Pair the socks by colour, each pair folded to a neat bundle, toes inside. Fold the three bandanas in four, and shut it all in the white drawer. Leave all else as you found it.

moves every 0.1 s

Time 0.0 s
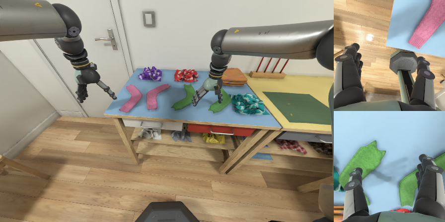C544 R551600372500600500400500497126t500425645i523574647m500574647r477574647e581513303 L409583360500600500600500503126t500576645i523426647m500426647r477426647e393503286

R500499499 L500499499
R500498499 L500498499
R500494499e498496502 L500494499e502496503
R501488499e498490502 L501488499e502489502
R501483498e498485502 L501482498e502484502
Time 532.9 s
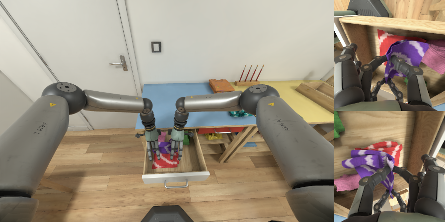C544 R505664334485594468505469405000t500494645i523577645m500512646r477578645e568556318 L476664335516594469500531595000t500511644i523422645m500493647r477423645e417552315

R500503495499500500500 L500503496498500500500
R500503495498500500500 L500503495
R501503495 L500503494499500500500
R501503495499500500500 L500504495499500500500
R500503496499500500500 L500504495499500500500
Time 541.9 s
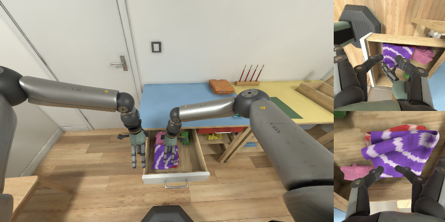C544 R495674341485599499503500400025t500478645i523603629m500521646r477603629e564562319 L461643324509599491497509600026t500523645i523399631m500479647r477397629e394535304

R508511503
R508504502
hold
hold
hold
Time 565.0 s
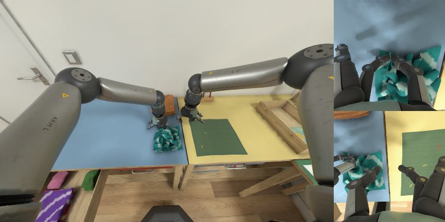C544 R524633365499598521600500506042t500469645i523603629m500529647r477603629e578527311 L483655370503598521599500487000t500513645i523408638m500495647r477409639e432542316

hold
L499503499i500504502
Li500504502r500501501
Li500504502
L498502498i500505502
Li500505502
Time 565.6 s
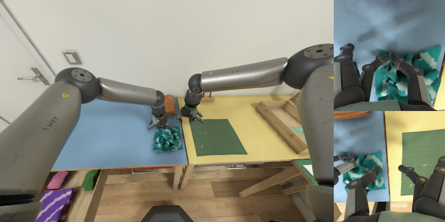C544 R524633365499598521600500506042t500469645i523603629m500529647r477603629e578527311 L483655370503598521599500487000t500513645i523418643m500495647r477413641e432542316

L499503499i500505502r500499499
Li500504502
L499502498
hold
hold
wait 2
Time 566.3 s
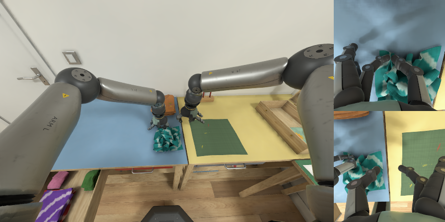C544 R524633365499598521600500506042t500469645i523603629m500529647r477603629e578527311 L483655370503598521599500487000t500513645i523423645m500495647r477416643e432542316

L498495499
L497491498
L495489499
L493489499
L490491499500499500500
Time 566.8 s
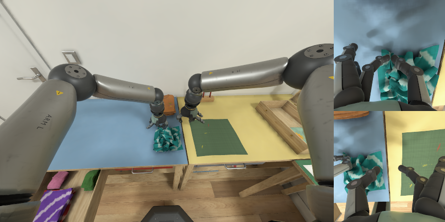C544 R524633364499598521600500506042t500469645i523603629m500529647r477603629e578527311 L481651369503598521599500487000t500513645i523423645m500495647r477416643e430539315

L488494499
L485497500500498500500
L482498501
L479497500500498500500
L477497500500498500500e483502498
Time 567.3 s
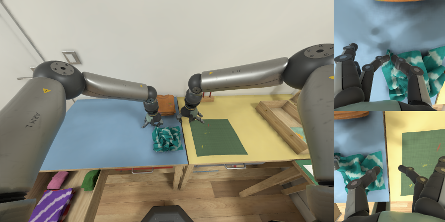C544 R524633364499598521600500506042t500469645i523603629m500529647r477603629e578527311 L473649370502598521599500490000t500513645i523423645m500495647r477416643e423537314

L475498501500498500500e479508498
L473499502499498500500e479506497
L477499501e487503498
L483499501500499501500
L491499500
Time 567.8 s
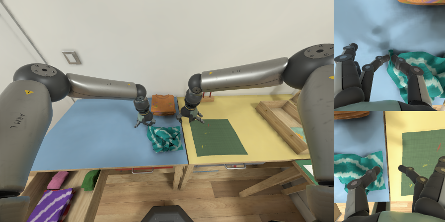C544 R524633364499598521600500506042t500469645i523603629m500529647r477603629e579527311 L460649371501598520600501493000t500513645i523423645m500495647r477416643e413538312

L497499499
hold
L500499499
hold
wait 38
R494501500500498500500t500501500
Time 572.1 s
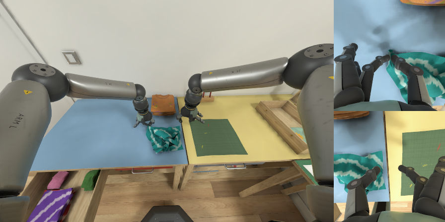C544 R524633364499598521600500506042t500469645i523603629m500529647r477603629e579527311 L460648371500598520600501493000t500513645i523423645m500495647r477416643e413538312

R486504501500496500500
R480508502500494500500
R476512503500492500500
R477515502500491500500
R480516501500491500500
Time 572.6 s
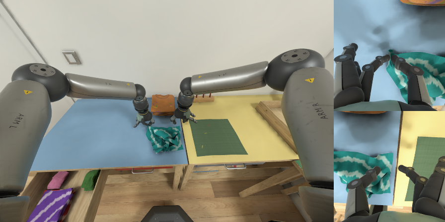C544 R513639366496598520598500519041t500470645i523603629m500529647r477603629e570531314 L460648371500598520600501493000t500513645i523423645m500495647r477416643e413538312

R485517501500491500500
R489517501501492500500
R493519499501495501500
R496521499500498501500
R498519499500499500500
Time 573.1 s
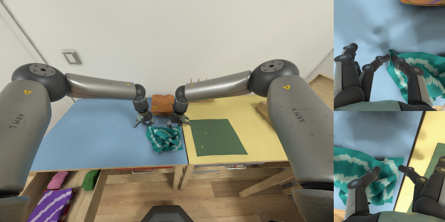C544 R508649367493598520595500530041t500470645i523603629m500529647r477603629e565538317 L460648371501598520600501493000t500513645i523423645m500495647r477416643e413538312

R500514499
R500506499
hold
hold
hold
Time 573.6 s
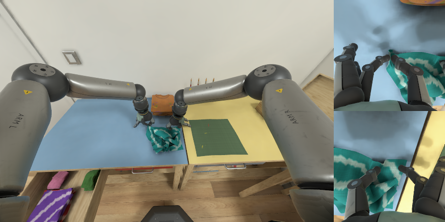C544 R507653367494598520595500530041t500470645i523603629m500529647r477603629e564541317 L460648371501598520600501493000t500513645i523423645m500495647r477416643e413538312

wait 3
R500500499
R500501499
R501502499
R501503499
R500503499
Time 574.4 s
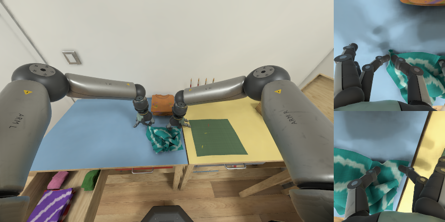C544 R507655367494598520595500530041t500470645i523603629m500529647r477603629e564541318 L460648371501598520600501493000t500513645i523423645m500495647r477416643e413538312

R500502499
R500502499
Rm500499500
hold
Rt500499500
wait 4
Rt500501500m500498500
Rt500505500m500495500
R500502499
